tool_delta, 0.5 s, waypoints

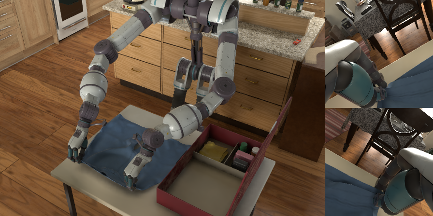R -407 1300 1282, -4 99 -13, -52 -13 -85, 0, tips 21 51 152, 29 69 155, 6 65 154. L -129 1300 1112, -9 99 -10, 52 13 85, 0, tips 22 -47 153, 31 -64 155, 7 -61 154. Base. Camera 1360, 1 60 80, 100 -1 0

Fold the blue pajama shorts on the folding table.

R499503523500498501500t503525489i500481492m500493496 L498497523501498499501t502472488i498520491m500508495 B500500500
